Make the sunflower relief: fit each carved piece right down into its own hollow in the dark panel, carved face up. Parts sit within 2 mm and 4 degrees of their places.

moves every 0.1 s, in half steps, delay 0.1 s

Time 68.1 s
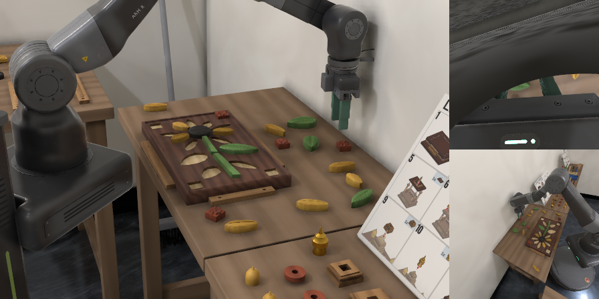C526 R570657603502600501515500401044e493547591

R498514499
hold
hold
hold
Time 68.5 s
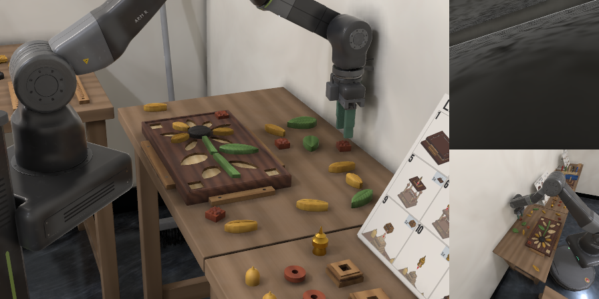C526 R571660603503600501515500401044e494548592

R498510499500498500500
R500524500
R500530500
R498526499
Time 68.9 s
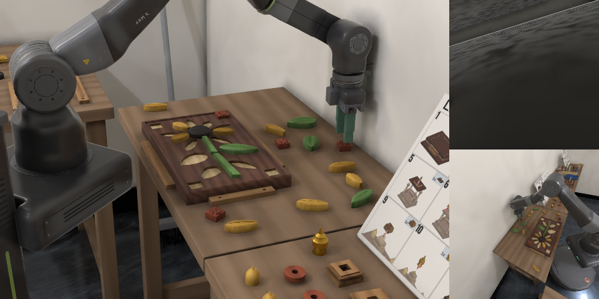C526 R571664603503600501516500401044e496550592

R497518498
R498510499500500500478
hold
R498500499
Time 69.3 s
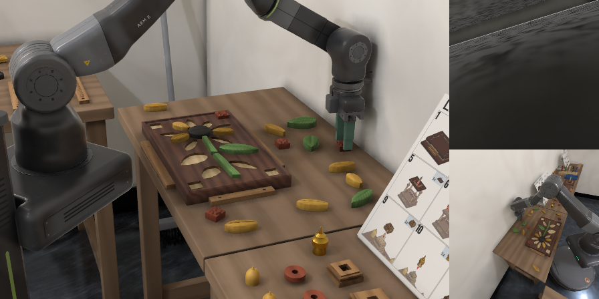C526 R571667603502600500516500401032e497552592

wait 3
R497498501500500500493
R497498501500500500504
hold
hold
R498482499
R497462498
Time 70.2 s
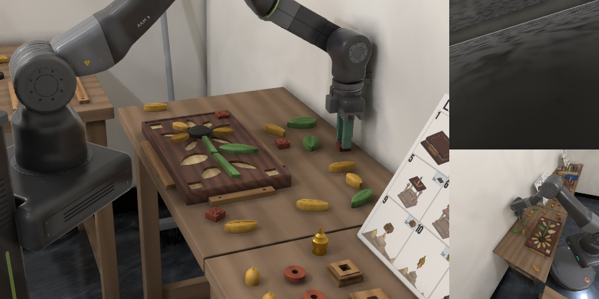C526 R571667603502600500516500401027e496551592

R489432491500498500500
R479416481500496500500
R452424459500494500500
R429446436500492500500
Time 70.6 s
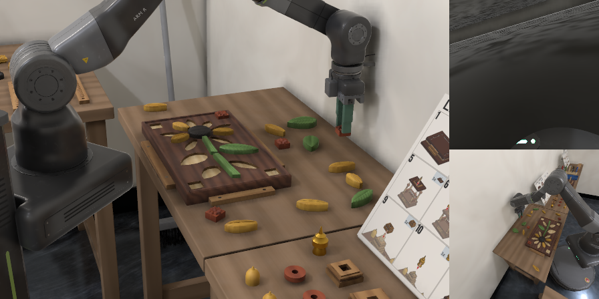C526 R568652600503600501518500402027e489539588

R415468423500490500500
R410486420499490502500
R410496420499490502500
R411500418499490502500
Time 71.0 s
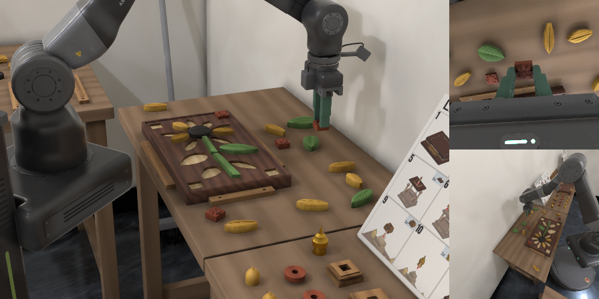C526 R550647583503600501525500403027e477526578

R410506420500490500500
R414514425500490500500
R430528437
R452540456497496501500
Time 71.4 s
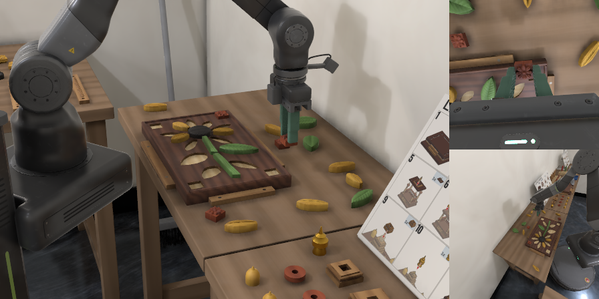C526 R531649566503600502532501405027e470520570

R474540478
R490530494
R497516501
hold
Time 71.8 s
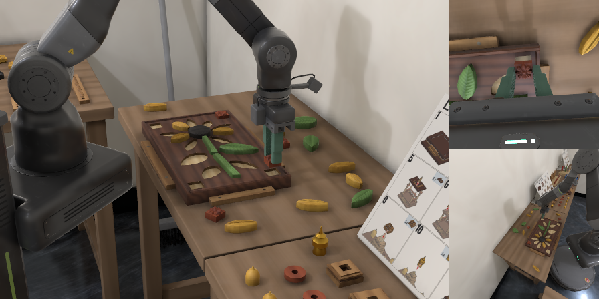C526 R526657562502600501534500406027e474522570

hold
hold
R500502500
R500506500
R499510502
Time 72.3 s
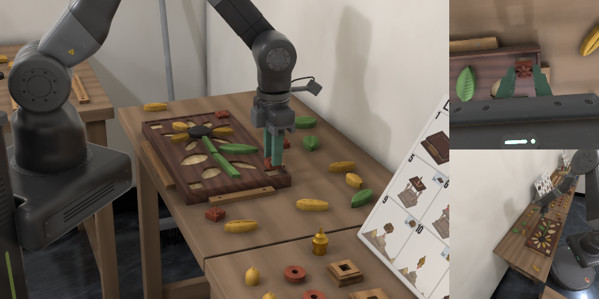C526 R526658562502600501534500406027e474522570

R497510501
R497510501
R498510499
R498510499
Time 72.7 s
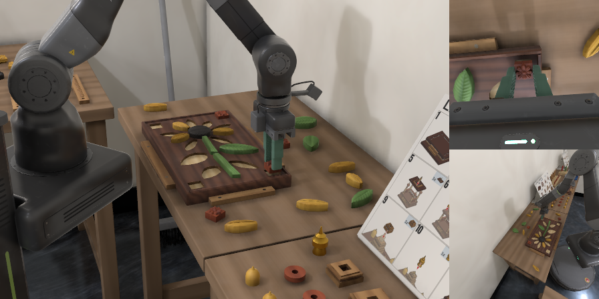C526 R526661562502600501534500406027e476524570

R497510501
R499508502
R500504500
hold
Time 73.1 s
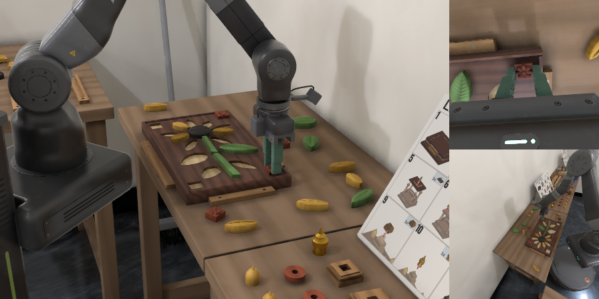C526 R526662562502600501534500406027e477525571

hold
R500502500500500500515
R500500500500500500507
hold
hold
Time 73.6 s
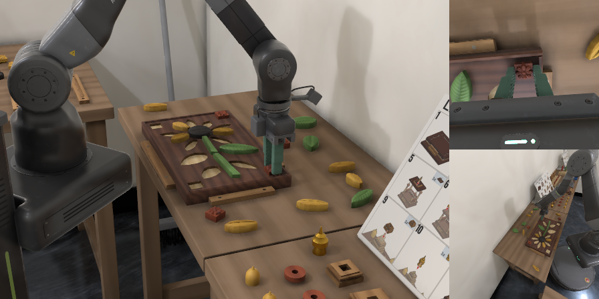C526 R527663562502600501534500406042e478525571

hold
R497496501
R497494501
R497490501
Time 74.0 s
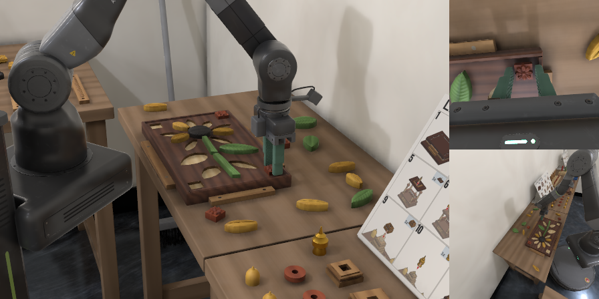C526 R527662562502600501534500406034e477525571

R498482499
R500470496500504500500
R509456480500514500500
R522446462500524500504
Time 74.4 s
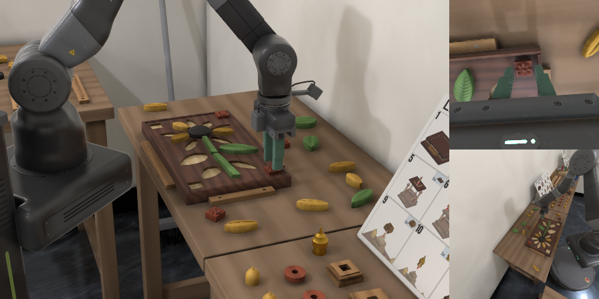C526 R527657561502600501531500405034e473522569

R536458438501534503500
R547478419501540503500
R550500413499542502500
R546514420499540502500
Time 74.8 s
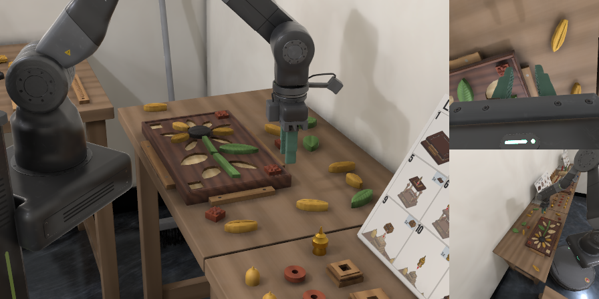C526 R536650546501600501505501400038e476523560

R535528439499532502500
R522538462498522499500
R510536483498510499500
R500524496
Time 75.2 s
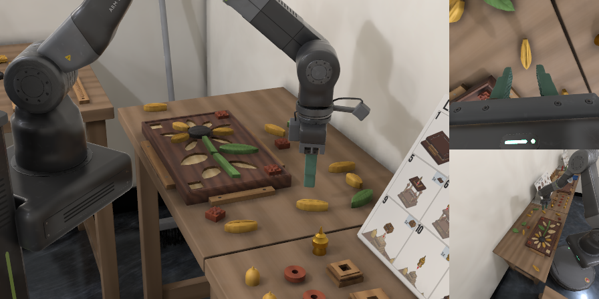C526 R543657535500600500483500401038e484530555

R497512501
hold
hold
hold
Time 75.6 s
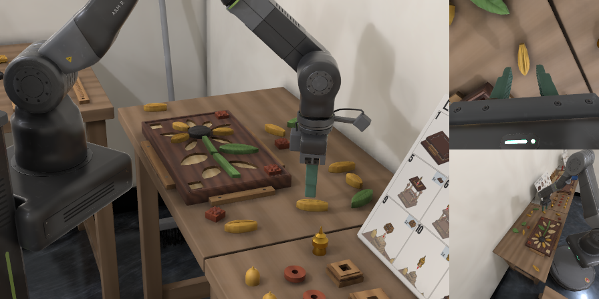C526 R543660534500600500483500401038e485531555

hold
hold
R499498502
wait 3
R497514501
R497528501
R500534500
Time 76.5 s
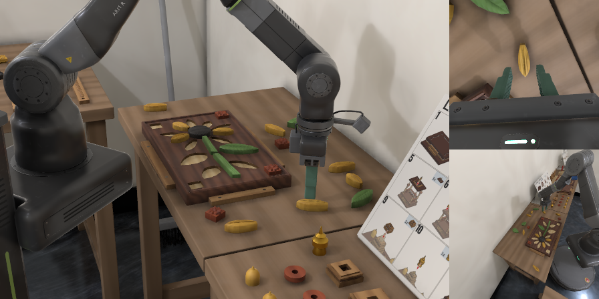C526 R543663535500600500483500401038e487533555

R498532499
R497522501
R497512501500500500478
R499504502
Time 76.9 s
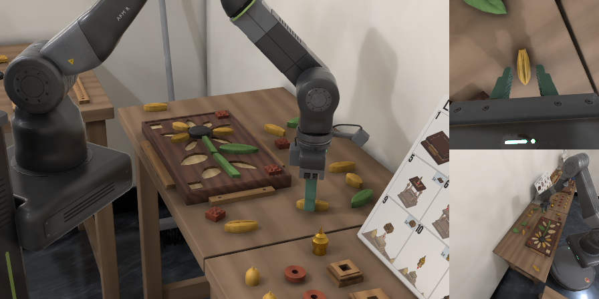C526 R543668535500600500483500401038e490536555

R500502500
hold
hold
hold
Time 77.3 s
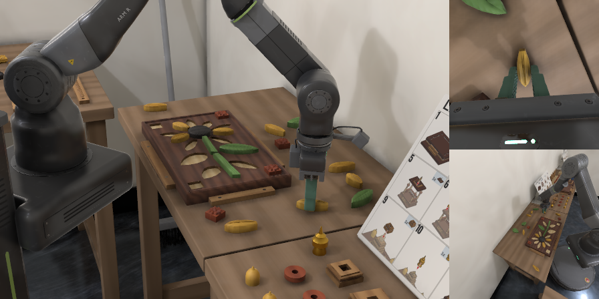C526 R543669535500600500483500401021e490536555

R497498501
R497498501500500500494
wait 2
R500480500
R496458502
R487430511
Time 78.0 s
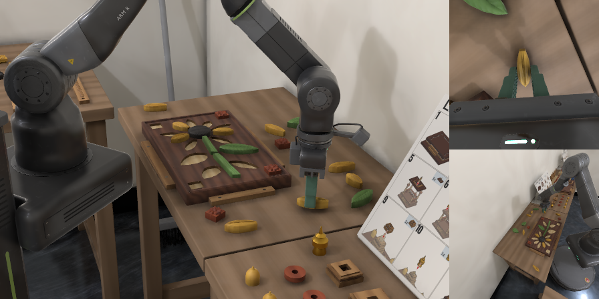C526 R543664535500600500483500401021e488534555

R475414523
R451426548500496500500
R428452572500494500500
R417474584500494500500
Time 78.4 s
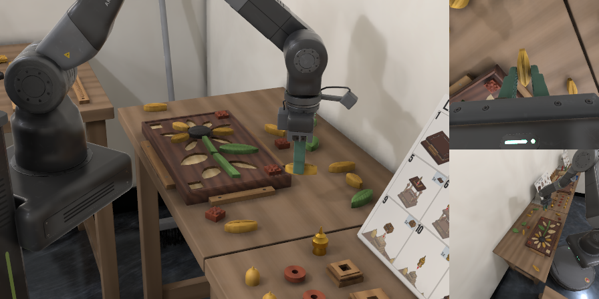C526 R533649545500600500486500401021e473521561

R412490588500492500500
R412498588502492501500
R412498588502492501500
R412498588502492501500
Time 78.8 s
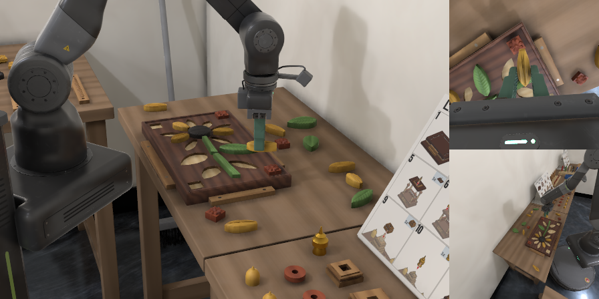C526 R514648564500600500492500400021e460514570

R411500590502492501500
R411500590502494501500
R412500588500494500500
R412500588500492500500
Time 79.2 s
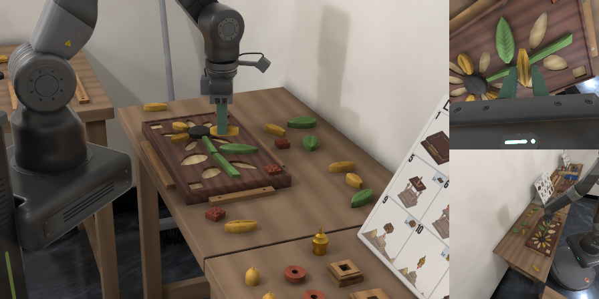C526 R495648584501600499497499400021e448510579

R411500590502492501500
R411504590502492501500
R416514585502494501500
R431528571502496501500
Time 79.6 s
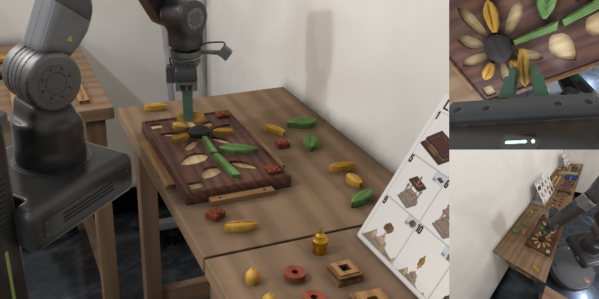C526 R476649603501600499503499400021e437508587

R451540553
R472542528
R491534511
R499520502502500501500
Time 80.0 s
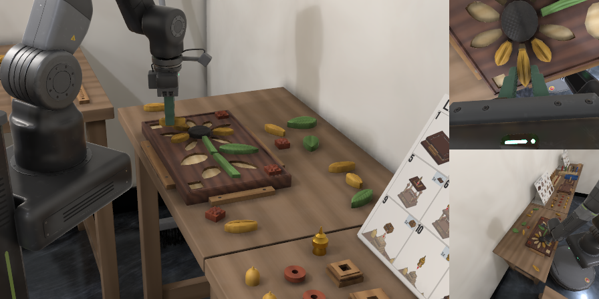C526 R469658610501600500504500400021e439512598

hold
R501500498
hold
hold
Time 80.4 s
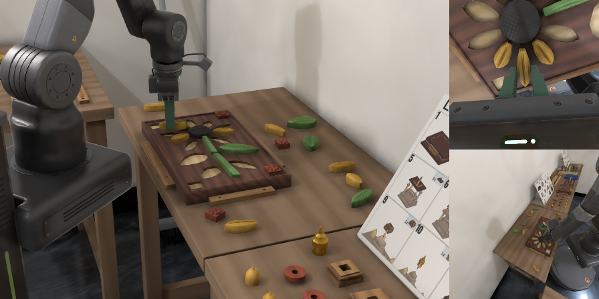C526 R469659610500600500504500400021e440513599

hold
R498500499
hold
R498504499500498500500
R498508499
R498512499
R500512500
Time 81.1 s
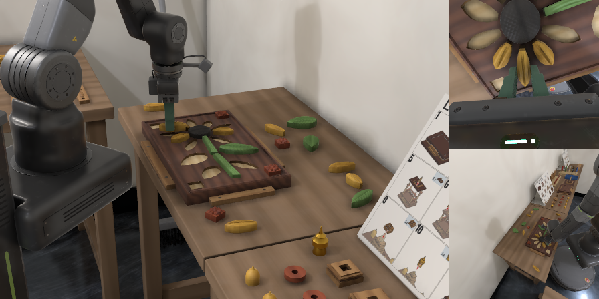C526 R469660610500600500505500400021e441514601

R500510500
R498510499
R498510499
R499510497
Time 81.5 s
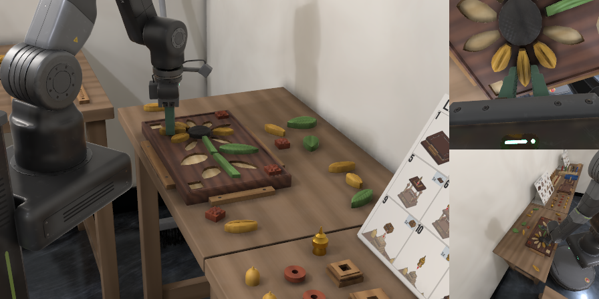C526 R469663610500600500505500400021e443516603

R498508499
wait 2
R498500499500500500515
R498500499500500500506
hold
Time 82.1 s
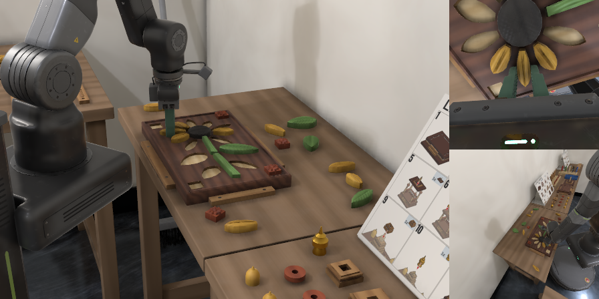C526 R469664610500600500505500400021e444516604

hold
R500498500
R500496500
R500494500
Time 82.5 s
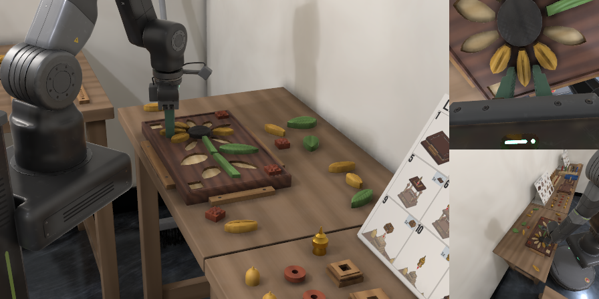C526 R469664610500600500505500400027e444516604

R498490499
R498480499
R504466500
R526452508
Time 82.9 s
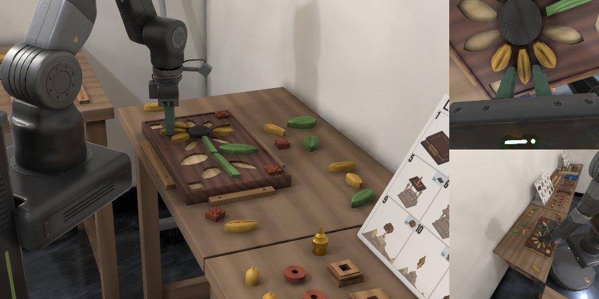C526 R469661610500600500505500400027e442514602

R553446517500498500500
R580458525500494500500
R598476534500494500535
R606490536499494502500
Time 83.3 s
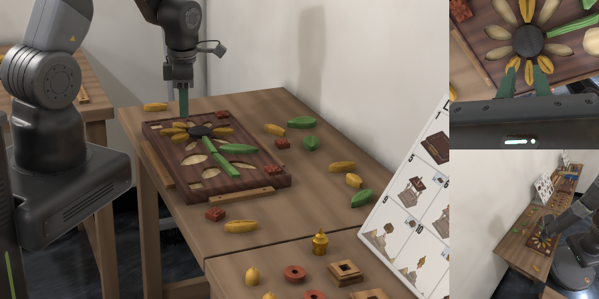C526 R483650615500600500507500400027e443512594

R606498536500492500500
R607500534501492498500
R607498534499494497500
R606498536498494499500
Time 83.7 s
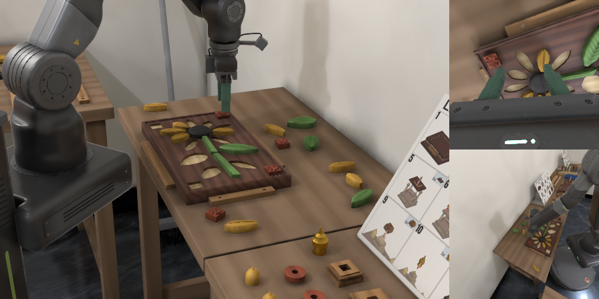C526 R507650623500600500513500401062e457520599

R606500536500492500500
R607500534501492498500
R606500536501494498500
R604506537501494498500
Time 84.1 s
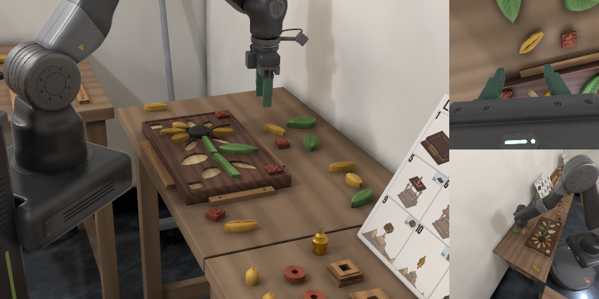C526 R531650631500600500518500402062e470530604

R599514532501494498500
R578526524
R554536518501498498500
R528534512
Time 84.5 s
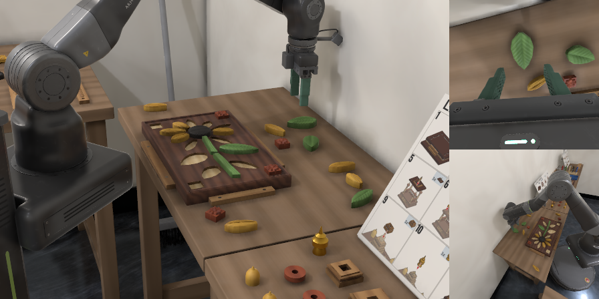C526 R551655637499600500521500402062e482544609

R507526504
R498514499
hold
hold
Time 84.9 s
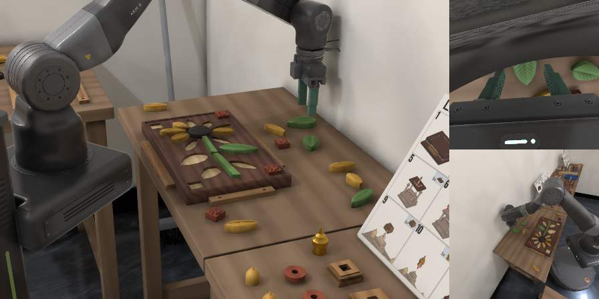C526 R553660638500600500522500402062e484547610

hold
hold
R496512500
R496526500
R496532500
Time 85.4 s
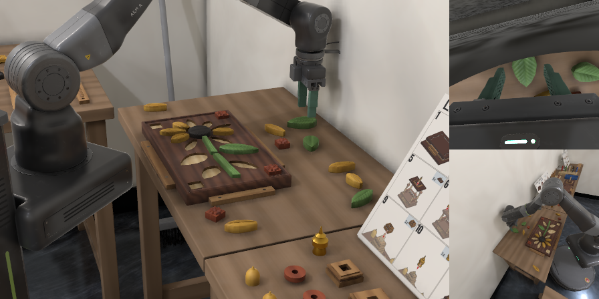C526 R553663638500600500522500402062e484548610

R498530499
R498520499
R498510499500500500478
hold
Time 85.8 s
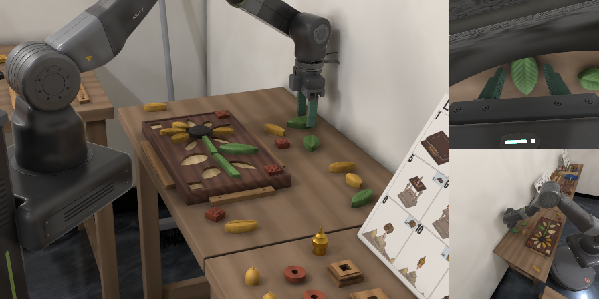C526 R553668638500600500522500402062e486551612

R498502499
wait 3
R497500501500500500494
hold
hold
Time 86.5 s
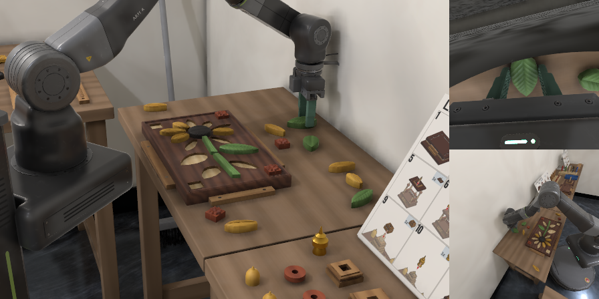C526 R553668638500600500522500402045e486551612

R498482499
R497460498
R489430491500498500500
R474412481500494500500
R451422458500486500500
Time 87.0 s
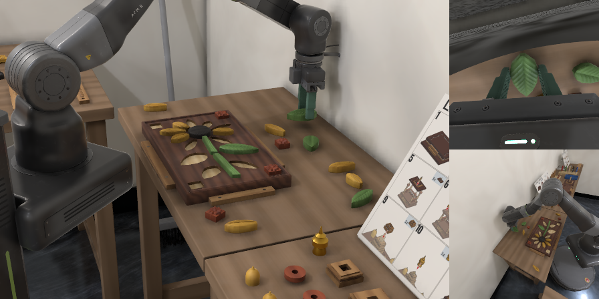C526 R552658637500600500523500403045e481542608

R424448435500480500500
R412472424500476500500
R407486421500476500500
R407496421499476502500
